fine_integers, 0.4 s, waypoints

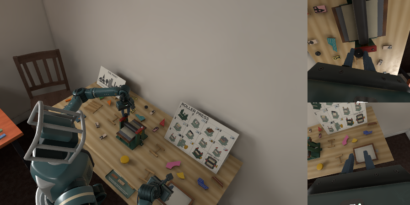R 452 -274 271, 65 25 -72, 36 -93 -1, 30. L 466 329 165, 0 -1 -100, -100 -2 0, 27. Base. Camera 125 -671 1298, 35 63 -69, 90 -44 5
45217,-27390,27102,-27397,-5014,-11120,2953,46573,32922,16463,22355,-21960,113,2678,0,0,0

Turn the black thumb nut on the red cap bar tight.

45216,-27365,27111,-27399,-5017,-11121,2953,46554,33026,16454,10580,-29584,134,2197,-9,-2,0
